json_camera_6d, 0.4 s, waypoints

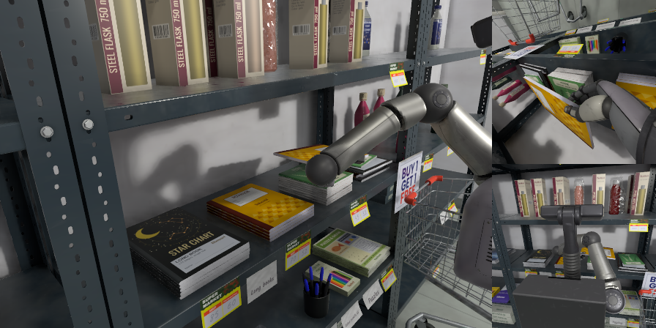R 229 -2 950, 22 -55 80, 11 83 54, 4, tips 14 38 103, 19 56 105, 4 55 104, -11 53 102. Base. Camera 459, -5 -95 -32
{"arm": {"position": [0.229, -0.002, 0.950], "rotation": [0.968, 0.033, -0.248, 0.110, 0.833, 0.542], "gripper": 0.004, "thumb": [0.014, 0.038, 0.103], "index": [0.019, 0.056, 0.105], "middle": [0.004, 0.055, 0.104], "ring": [-0.011, 0.053, 0.102]}, "base": [0.000, 0.000, 0.000]}

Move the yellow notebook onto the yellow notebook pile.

{"arm": {"position": [0.182, -0.055, 0.953], "rotation": [0.975, -0.118, 0.189, 0.017, 0.886, 0.464], "gripper": 0.000, "thumb": [0.017, 0.068, 0.084], "index": [0.017, 0.037, 0.098], "middle": [0.003, 0.047, 0.101], "ring": [-0.010, 0.048, 0.100]}, "base": [0.000, 0.000, 0.000]}
